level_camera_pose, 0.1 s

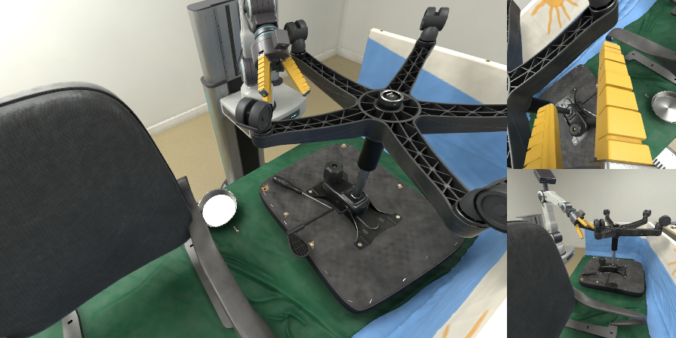R 34 332 519, 13 60 -79, -99 13 -6, 94. Camera 1549, -6 74 67, 100 9 0
R508583380513560421401513494094

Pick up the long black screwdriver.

R499584382505569428405526519084
